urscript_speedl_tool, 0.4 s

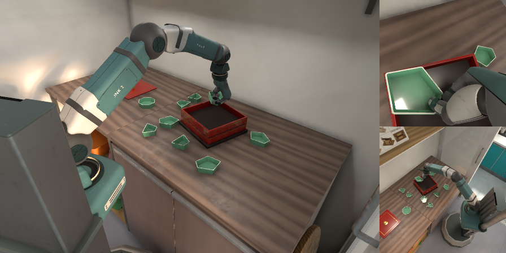R 114 517 974, -49 82 31, 77 57 -28, 0, tips 33 52 119, 19 48 122, 5 40 64. Base. Camera 640, 1 56 83, 100 -1 0

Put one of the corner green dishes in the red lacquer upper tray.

speedl(in_tool([-0.004, 0.041, 0.060, 0.00, 0.05, 0.05]), a=5)
rq_move(255)
set_thumb([0.006, -0.004, 0.001])
set_index([0.000, 0.003, 0.001])
set_middle([0.000, 0.000, 0.000])
set_base([0.000, 0.000, 0.000])
